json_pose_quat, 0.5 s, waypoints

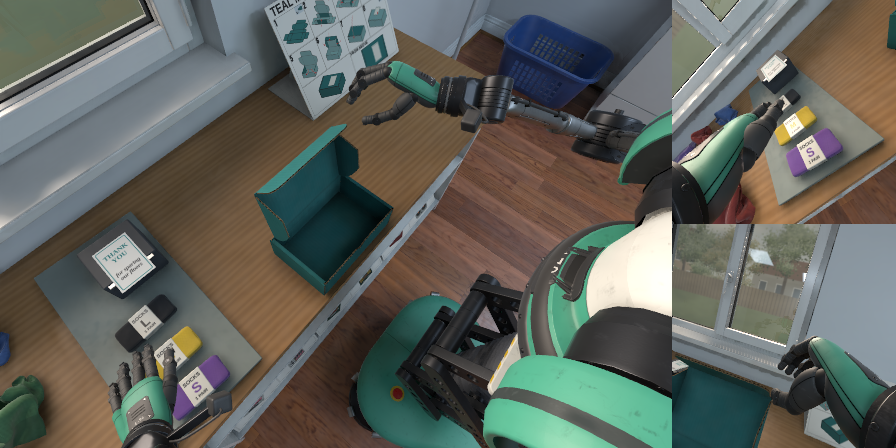R 509 -89 1081, 56 49 -67, 77 0 64, 30, tips 15 24 124, 21 69 125, 4 69 125, -13 70 122, -28 72 109. L 445 474 877, -1 -1 -100, -99 13 0, 28, tips 55 -104 74, 27 -144 97, 4 -150 106, -18 -145 97, -40 -123 85. Base. Camera 248 317 1545, 27 -37 -89, -77 -64 3
{"right": {"position": [0.509, -0.089, 1.081], "rotation": [0.065, 0.581, 0.704, 0.402], "gripper": 0.030, "thumb": [0.015, 0.024, 0.124], "index": [0.021, 0.069, 0.125], "middle": [0.004, 0.069, 0.125], "ring": [-0.013, 0.070, 0.122], "little": [-0.028, 0.072, 0.109]}, "left": {"position": [0.445, 0.474, 0.877], "rotation": [0.004, 0.660, -0.751, 0.001], "gripper": 0.028, "thumb": [0.055, -0.104, 0.074], "index": [0.027, -0.144, 0.097], "middle": [0.004, -0.150, 0.106], "ring": [-0.018, -0.145, 0.097], "little": [-0.040, -0.123, 0.085]}, "base": [0.000, 0.000, 0.000]}

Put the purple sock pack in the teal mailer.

{"right": {"index": [0.021, 0.068, 0.125], "ring": [-0.013, 0.069, 0.122], "little": [-0.027, 0.072, 0.109]}, "left": {"position": [0.445, 0.474, 0.876], "gripper": 0.059, "thumb": [0.069, -0.040, 0.112], "index": [0.025, -0.118, 0.118], "middle": [0.006, -0.128, 0.120], "ring": [-0.014, -0.073, 0.112], "little": [-0.033, -0.080, 0.100]}}
